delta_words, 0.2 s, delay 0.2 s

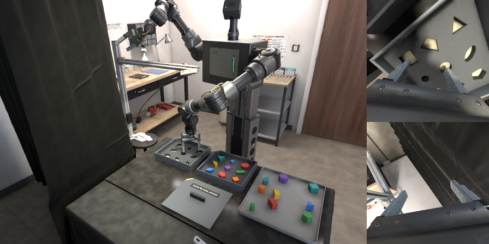R -381 158 1455, -86 50 7, -31 -41 -86, 110. L 18 762 1201, 0 100 0, -99 0 -14, 86. Base. Camera 815, -2 43 90, 100 4 0

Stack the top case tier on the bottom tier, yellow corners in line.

R right 0 L down 24 near 1 B500500500
